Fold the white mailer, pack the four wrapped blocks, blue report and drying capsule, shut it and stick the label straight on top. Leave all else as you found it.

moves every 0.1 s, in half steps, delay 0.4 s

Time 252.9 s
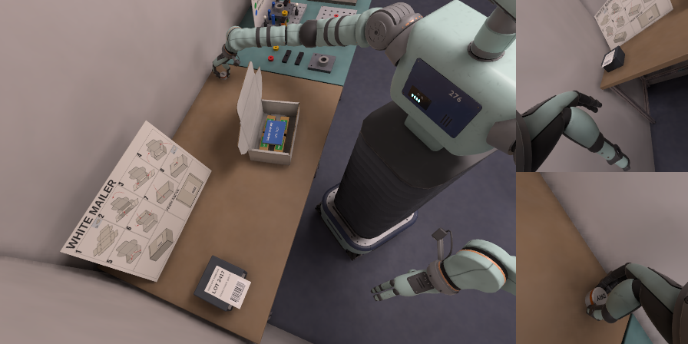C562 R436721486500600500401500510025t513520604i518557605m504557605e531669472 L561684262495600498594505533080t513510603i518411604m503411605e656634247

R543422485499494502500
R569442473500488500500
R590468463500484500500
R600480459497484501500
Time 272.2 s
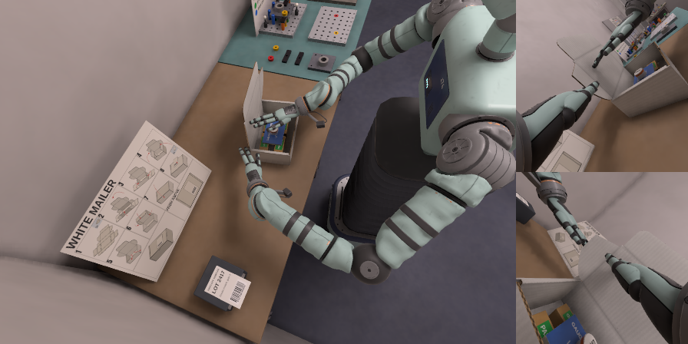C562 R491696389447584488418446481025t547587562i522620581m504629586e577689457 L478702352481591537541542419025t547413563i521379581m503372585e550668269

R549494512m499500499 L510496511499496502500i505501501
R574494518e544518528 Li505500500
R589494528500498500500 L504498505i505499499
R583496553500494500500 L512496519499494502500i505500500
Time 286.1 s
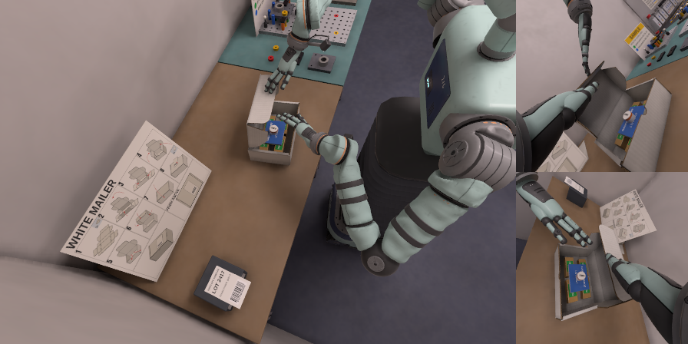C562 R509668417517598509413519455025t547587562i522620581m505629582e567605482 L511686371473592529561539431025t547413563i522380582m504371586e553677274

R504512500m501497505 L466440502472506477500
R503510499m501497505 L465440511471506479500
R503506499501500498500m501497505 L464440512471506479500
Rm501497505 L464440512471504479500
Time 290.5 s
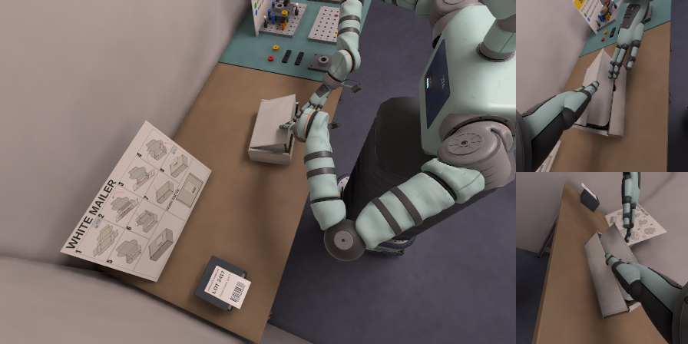C562 R532706412496600497412495453024t547587562i522620582m504628587e572636491 L513692370508599487554485417025t547413563i523379581m504371586e532657285

Rm497501498
Rm497501499 L501500503i500501500
Rm497501498
L500500500500500500500
Li500501501
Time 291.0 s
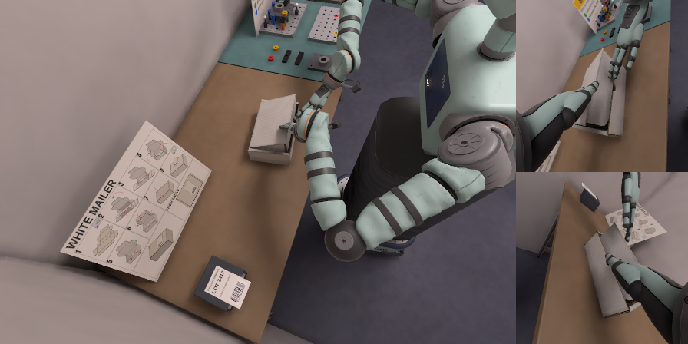C562 R532706412496600498412496453025t547587562i522620582m504628586e572636491 L513692370508599487554485417025t547413563i522379582m504371586e532657284

Rm496502497 Li501500501
R501498503m496502496
R513486506502500497500m496503495 Li500501501
R525470509505498492500m496503495 L503500502500500500500
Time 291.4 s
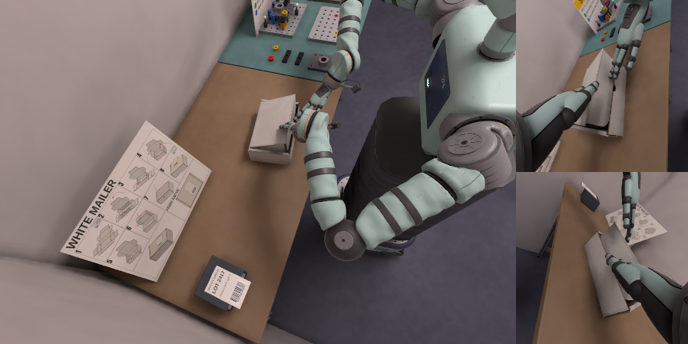C562 R532706412496600498412496452024t547587562i522620582m504627588e572636491 L512692371508599488554485417025t547413563i522380581m504371586e532658285

R523448517508494488500m497503495 L507508500502500501500
R510436521510490485500m502500499 L509518496503500502500i500501502
R477456521508492488500m503500500 L509524496505500503500i501501502
R447486521504494493500m503500500 L509526496505500503500m500500499
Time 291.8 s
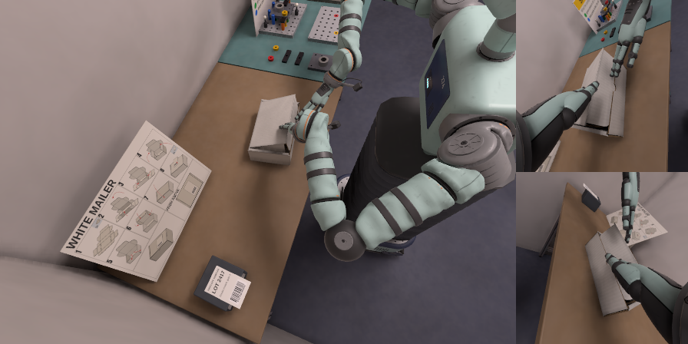C562 R535702413500600500413500451024t547587562i522620582m500628587e572633492 L512692371508599488554486417025t547413563i522380581m504371586e532658285

R444504517m502500500 L508524498e517528496
R462514511m500503496 L508518498502502501500i500502502m500501500
R485528505 L508516498m500501501
R504538500 L506516499m500499500
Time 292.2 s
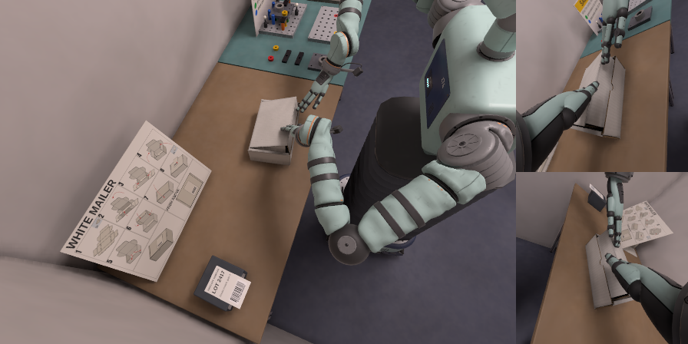C562 R529695418507600505416509446023t547587562i522620582m503626590e573621492 L514698370505600492555490417025t547413563i522379581m504371585e536663282

R508530498m500503496 L506516499i501501501
R507518500 L506514499i501499499m500501501
R506514499m501502497 L504512498i500499498m500501501
R503512499m501502497 L503510499
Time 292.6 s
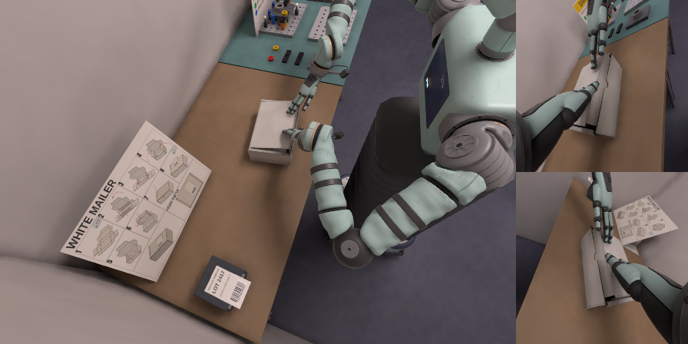C562 R526702419508600505416509446024t547587562i522620582m503627588e571625491 L515702370505600493554491416025t547413563i522381583m503370584e538667282

R503510499m501502496 L503508499
R503508499m501502496 L503506499m500501501
R503506499m501502496 L502506501
R503504499m501501496 L500504500
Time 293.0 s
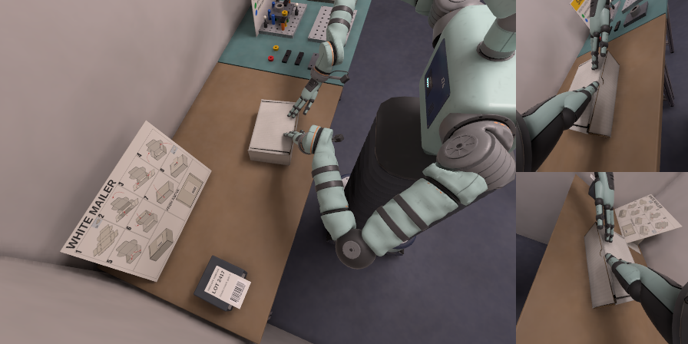C562 R526705419507600505416508446024t547587562i522620582m503628587e571628491 L515705370505600492554491416025t547413563i523380582m503371585e540668282

Rm501501496
R501500498m501498499
Rm501501497
Rm500500499 Lm500501501
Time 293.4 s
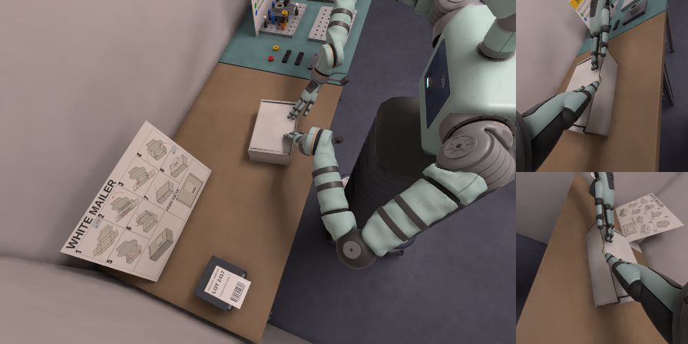C562 R526707419507600505416508446025t547587562i522620582m503630585e571630491 L515707370505600493554491416025t547413563i522380581m503371585e540669282

Rm500501500
Rm500502499
R502494501m500502500 L503496499
R501480506m500500502e502478501 L499482494m500501502
R501464510m500498504 L496464488
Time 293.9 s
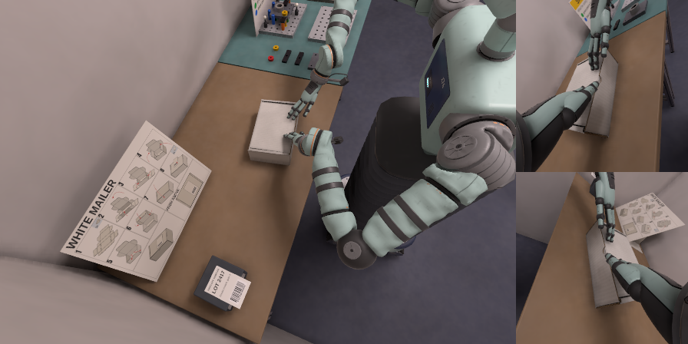C562 R526707419507600505416509446026t547587562i522620582m504630582e570630490 L515707370505600493554492416025t547413563i522380581m504371585e541670282

R499444516 L493444481m500500501
R498428522 L489430476m500500499
R498424525 L487424475
R499430523 L488428478m500500499
R499446516 L490446482m500501500
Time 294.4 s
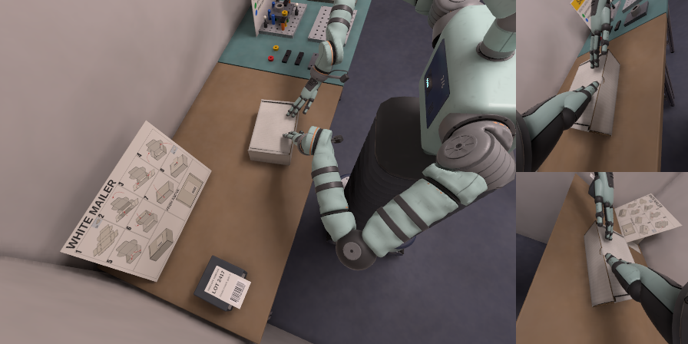C562 R526700421507600505416509446025t547587562i522620582m504630585e573623492 L514700368505600493554491416024t547413563i522380581m504371586e539664279

R500466512 L493464488m500501500
R501482506 L497482493m500497496
hold
hold
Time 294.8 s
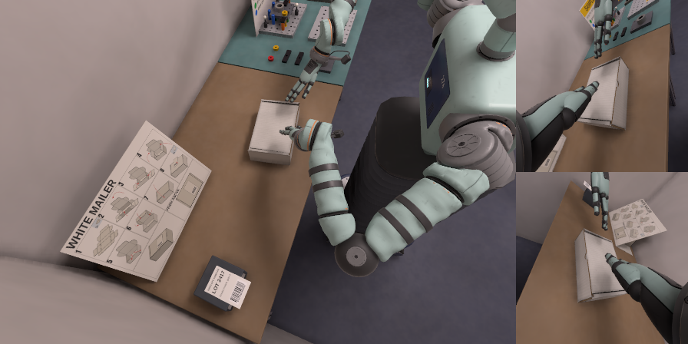C562 R525686426507600505416508446025t547587562i522620582m504629585e579612494 L511685363505600493554491416023t547413563i522380581m504374589e536653275

hold
Lm500501500
Lm500497497
L504496500
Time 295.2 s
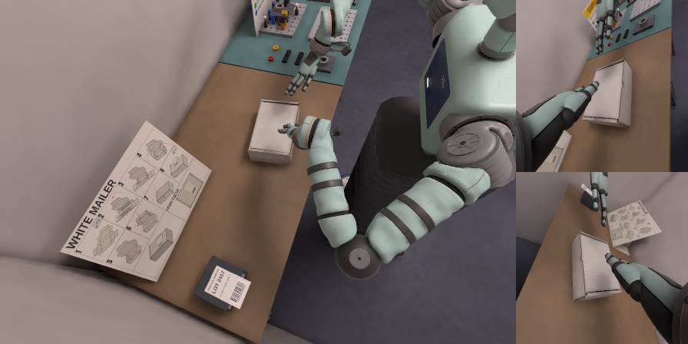C562 R525684427507600505416509446025t547587562i522620582m504629585e580611495 L511684362505600493554491416023t547413563i522380581m504374589e536652275

hold
Lm500500499
Lm500500499
hold
Li500500501m500497496
Lt509506504i499504505m500498498
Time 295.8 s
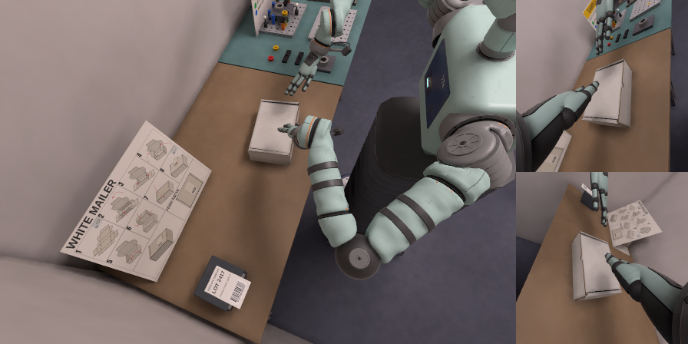C562 R525684427507600505416509446025t547587562i522620582m504629585e580611495 L511683362505600492554491416024t547413563i522380581m504372587e536652275

Lt519528517i498512512m500507505
Lt512553532i496520517m500520512
Lt485573538i496526518m500533515
Lt452576527m500526510
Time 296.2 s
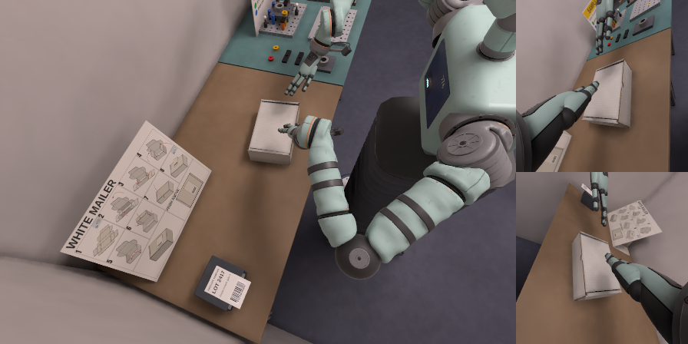C562 R525684427507600505416509446025t547587562i522620582m504629585e580611495 L511683362505600492554491416024t548413563i522380582m504374589e536652275

Lt453552513i499514507m500518505
Lt470530501
Lt490513497
L500498496502498501500t494499499i500503501m499505500
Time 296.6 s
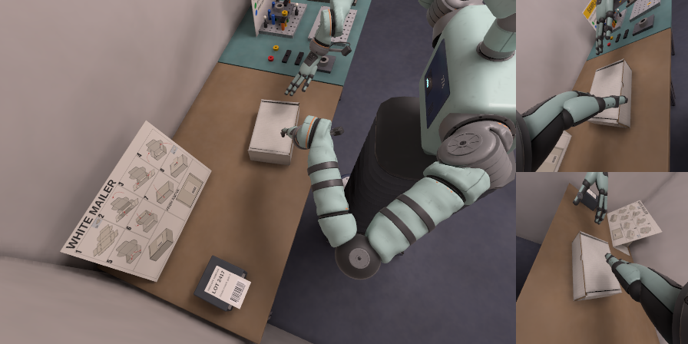C562 R525684427507600505416509446025t547587562i522620582m504629585e580611495 L511683362505600492554491416072t536491606i518407603m504405604e536652275

L495496478504496505500t496490500i500508501m499509500
L490496453506494509500t496487501i500513501m500512500e536508459
R501496498 L481496426510490514500t499488500i500513500m500512500
L475496406514486516500t499490500i500511500m500512500
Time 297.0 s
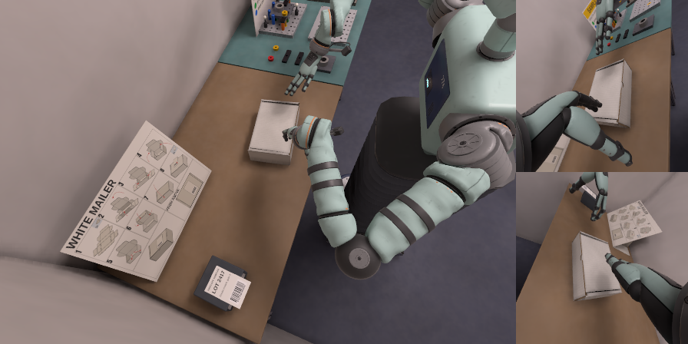C562 R525684427507600505416509446025t547587562i522620582m504629585e580611495 L511683362505600493554492417080t516509604i518411604m504410605e537652274

L475496398515486517500t500490500i500512500m500512500
R503498499 L473496400514486519500t500488500i500512500m500512500
L471498401514484519500t500494500i500511500m500512500e588474444
L471498401514484519500t500496500i500505500m500505500e587476453
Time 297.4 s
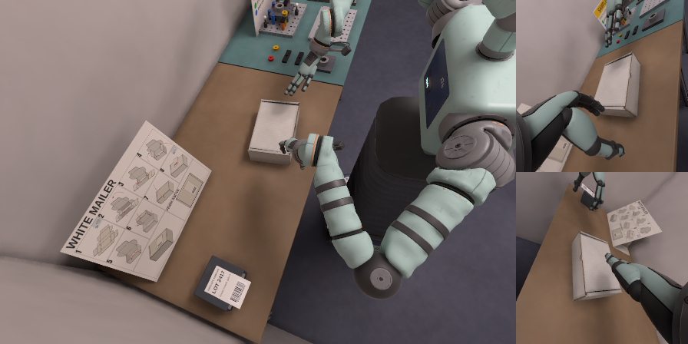C562 R525683427507600505416509446025t547587562i522620582m504629585e580611495 L505683344494600502562505422053t512493605i518427605m503426605e549651260

L472498399514486519500t500497500i500504500m500505500e579478465
L471498401514486519500t500496500e575488472
L471498401514484519500t500496499i500504499m500503499e563504483
L472498399514484519500t501484496i499511497m500507498e557516489
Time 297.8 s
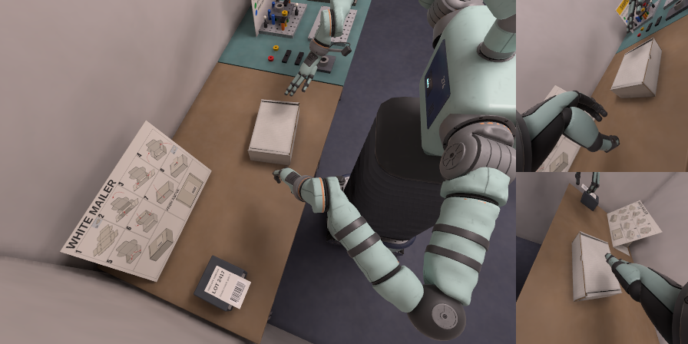C562 R525684427507600505416509446025t547587562i522620582m504629585e580611495 L499683325481598511567521429034t513485605i518439605m503438605e570645247

L472498399514484519500t500499500i500499500m500501500e553538496
L470498398514484519500i500497501m500499501e547562504
L472498399515484517500m500497501
L472500399515484517500
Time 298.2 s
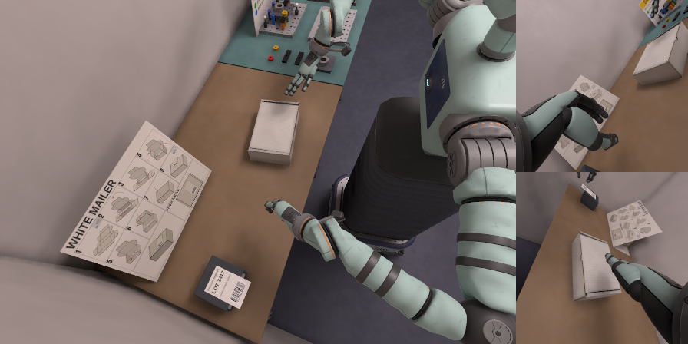C562 R525684427507600505416509446025t547587562i522620582m504629585e580611495 L492682303467592519570538440024t513479604i518443604m503441605e585644243

L471500401514484519500
L471498404514484519500
L473498405515484517500
L475500413515486517500
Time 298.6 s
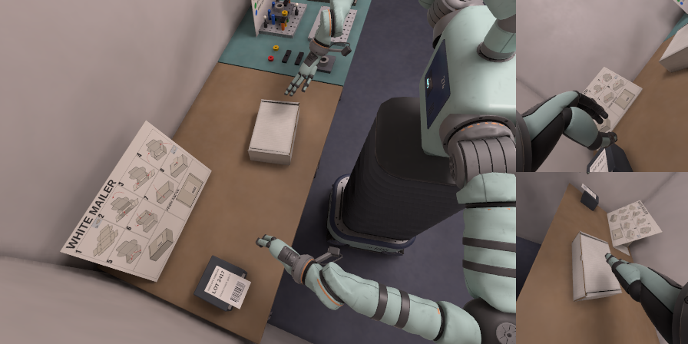C562 R525684426507600505416509446025t547587562i522620582m504629585e580611495 L484682278450583525570555455027t512480605i518441605m503441605e593659245

L481500433510488514500
L486500458506492509500
L493498481504496505500
hold
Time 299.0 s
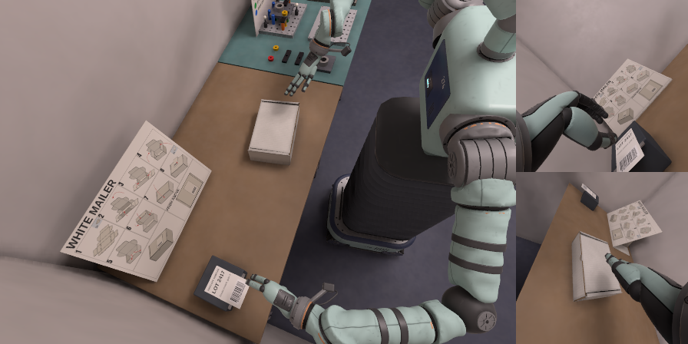C562 R525684426507600505416509446025t547587562i522620582m504629585e580611495 L479681259439574528567567467027t512480605i518441605m503440605e590673252

hold
hold
L503498502
hold
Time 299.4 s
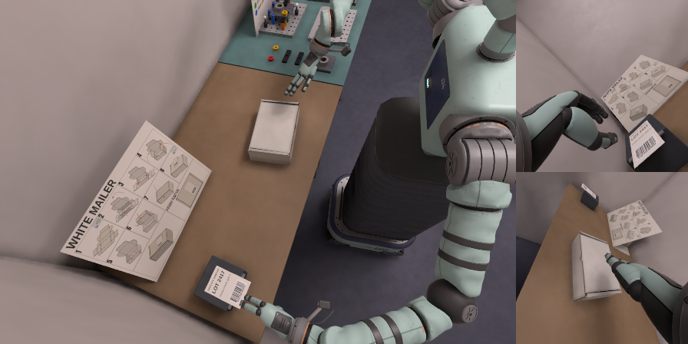C562 R525684426507600505416509446025t547587562i522620582m504629585e580611495 L476682253435570528565571472027t512481605i518441605m503440605e588676254

hold
L502496504
hold
hold
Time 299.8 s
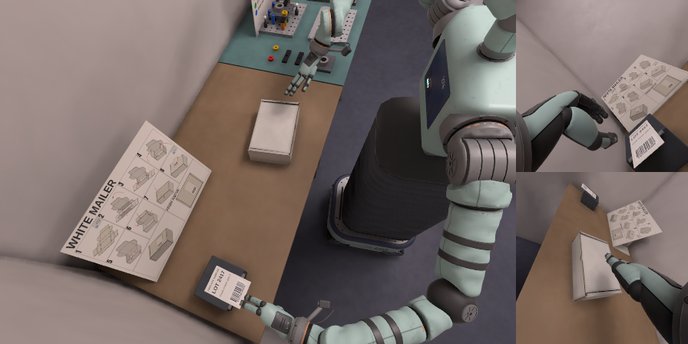C562 R525684426507600505416509446025t547587562i522620582m504629585e580611495 L477682253435570528565571472027t512481605i518441605m503440605e588676254

hold
L502516501503500507500
L501540503506500516500
L500562504511502524500
L498576503513502527500
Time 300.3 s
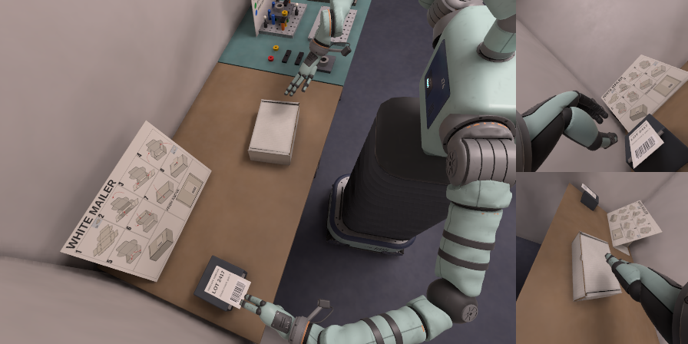C562 R525684426507600505416509446025t547587562i522620582m504629585e580611495 L477682253435571528565571472027t512481605i518441605m503440605e588676254

L490578508512500529500
L484570514510500525500
L474544519506500516500
L467518519503500507500
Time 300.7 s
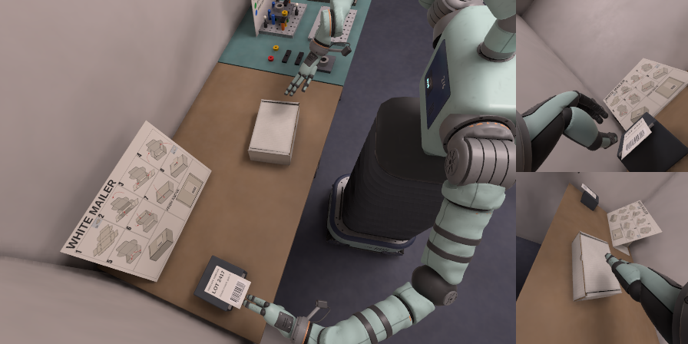C562 R525684426507600505416509446025t547587562i522620582m504629585e580611495 L476695254425557533552582477027t512481605i518441605m503440605e583689267

L468504517
L474498514
L487496509
hold
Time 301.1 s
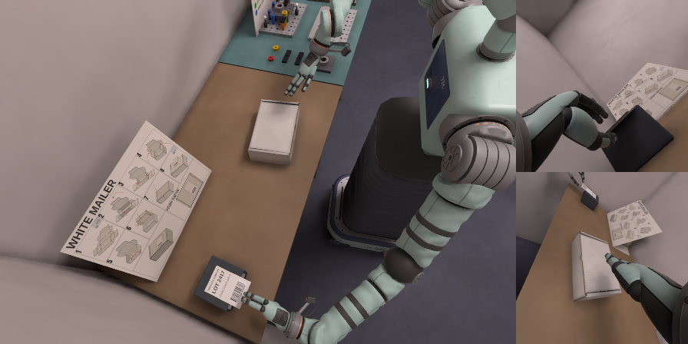C562 R525684427507600505416509446025t547587562i522620582m504629585e580611495 L468706258418543537540590482027t512481605i518441605m503440605e570691276

hold
L503496499
Lt500496500i500503500m500503500
Lt500494500i500505500m500505500
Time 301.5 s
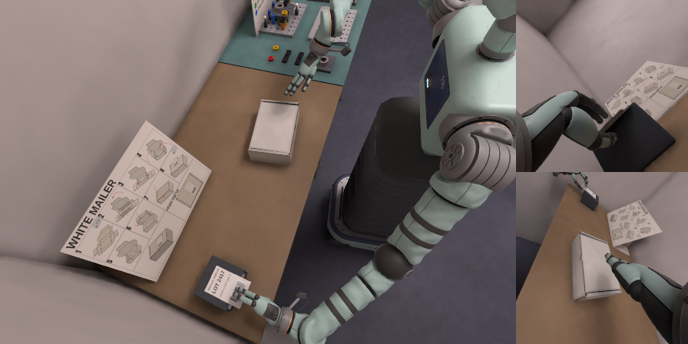C562 R525684427507600505416509446025t547587562i522620582m504629585e580611495 L466706259418544536540590482027t512481605i518441605m503440605e567690277

Lt500494500i500506500m500505500
Lt500495500i500506500m500505500
Lt500495500i500506500m500505500
Lt500495500i500506500m500505500
Lt500495500i500506500m500505500
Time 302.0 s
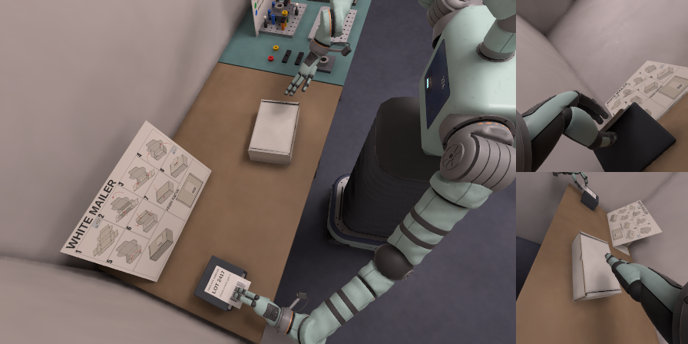C562 R525684427507600505416509446025t547587562i522620582m504629585e580611495 L465706259418544536540590482019t513476605i518445606m503444605e567690277

Lt500495500i500506500m500505500
Lt500495500i500506500m500505500
Lt500495500i500502500m500505500
Lt500495500i500501499m500506500
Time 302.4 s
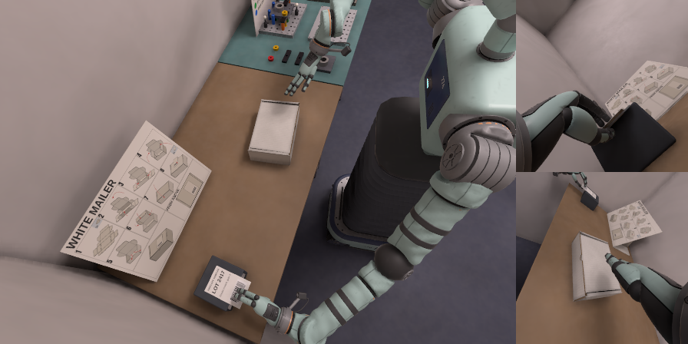C562 R525684427507600505416509446025t547587562i522620582m504629585e580611495 L466706259418544536540590482009t513471605i518451606m503449605e567690277

Lt501492497i499508497m500502498
Lt502484493i499512495m500504497
Lt503478489i499515493m501506495
Lt502480490i499514493
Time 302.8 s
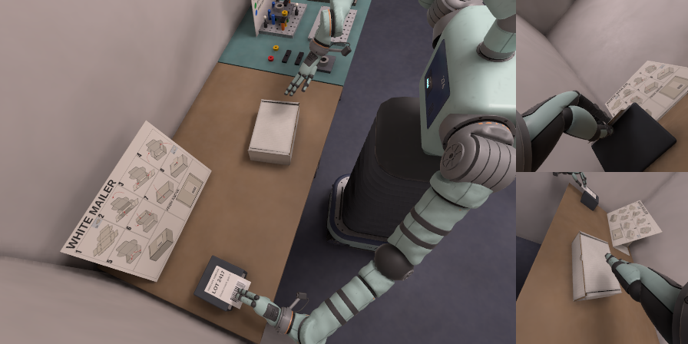C562 R525684427507600505416509446025t547587562i522620582m504629585e580611495 L466705259418544536540590482001t513468605i518454607m503454606e567690277

L502498501t502482491i499514493
L506484499t503482492
L512468496m500504498
L518452495i497511495
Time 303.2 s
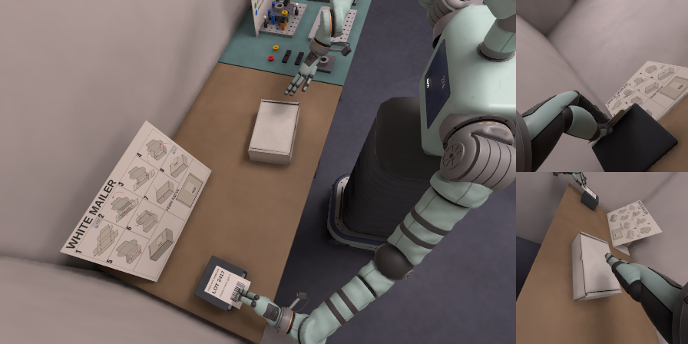C562 R525684427507600505416509446025t547587562i522620582m504629585e580611495 L466705259418544536540590482000t512465604i516456606m504455604e567690277

L518442495i496507496
L517432496
L514426497t504480491m500505498
L511422498t505482492i500511495
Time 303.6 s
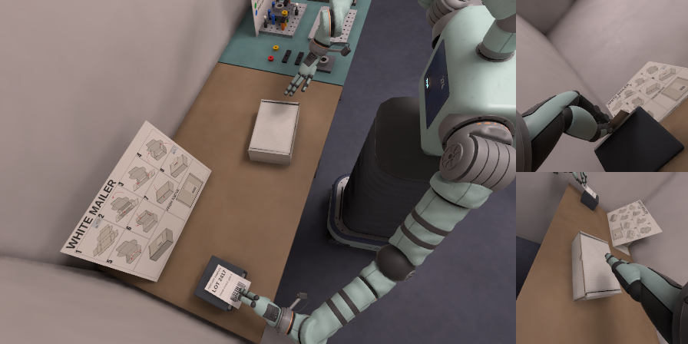C562 R524684426507600505416509446025t547587562i522620582m504629585e580611495 L467699258418544536541590482000t512466604i520461604m504455604e571691275

L511424498i500513494
L511436498
L510454499
L506474502i494511495m500507497
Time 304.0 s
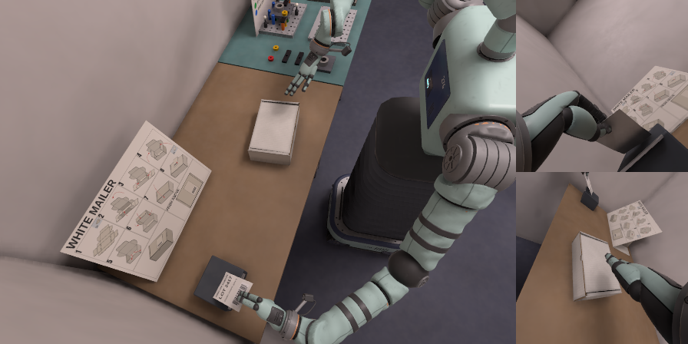C562 R525684427507600505416509446025t547587562i522620582m504629585e580611495 L470684257418545536541590482000t512464603i517457605m504455604e577690271

hold
hold
hold
hold
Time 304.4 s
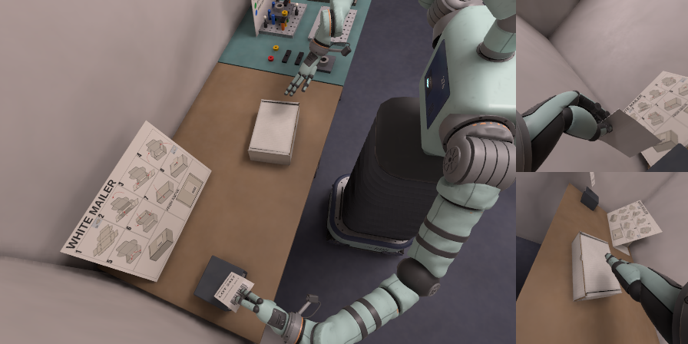C562 R525684426507600505416509446025t547587562i522620582m504629585e580611495 L471675256418544536541590482000t513464604i523459605m504454605e579688267

Le505492489
L503496502e512486481
R500498504500498500500 L507496523e518498490
R496500507500496500500 L511496550500498500500e526514507
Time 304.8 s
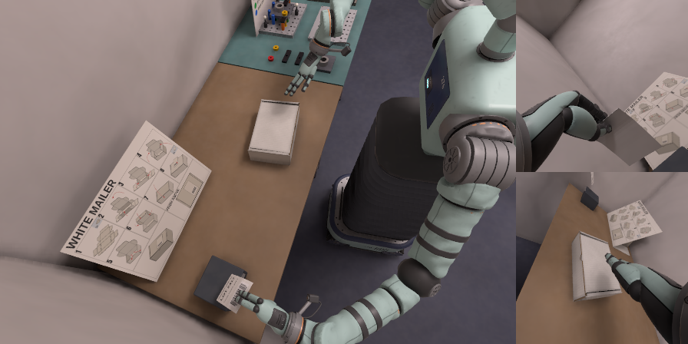C562 R525684427507600505416509446025t547587562i522620582m504629585e580611495 L471674257418544536540590482000t512464603i518457605m504455605e579688267

R494500510499494502500 L517498577e534526517
R491500514499494502500 L520498598501496503500e539526520
R488502516500492500500 L523498609501496503500e539522517
R485502516500490500500 L523498609500498500500t505483493i498513494e533514511
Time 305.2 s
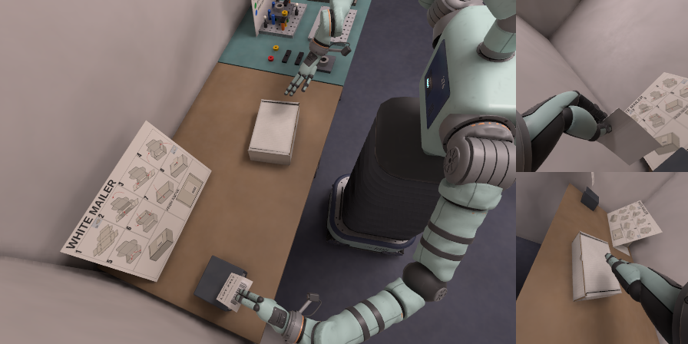C562 R524684427507600505417509445025t547587562i522620582m504629585e580611495 L472675260418544536541590482000t512464603i518457605m504455605e583688266

R484502518497488501500 L521500608500498500500e524504499
R481502519499488502500 L520498607500496500500
R481502519499488502500 L520496610
R482502517499488502500 L523494609501498503500e466414426
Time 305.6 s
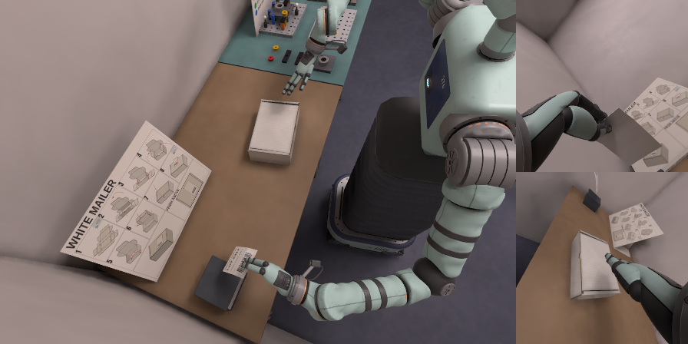C562 R521685430507600505420509441025t547587562i522620582m504629585e580612495 L476675282417544533541590484000t512464603i518457605m504455605e592692269

R482502517499490502500 L525498606501496503500t505482492m500507496
R481504519499490502500 L522502607500496500500
R480504520499488502500 L521500606501498498500
R480502520499488502500 L522498607501498498500i494512494e451532540
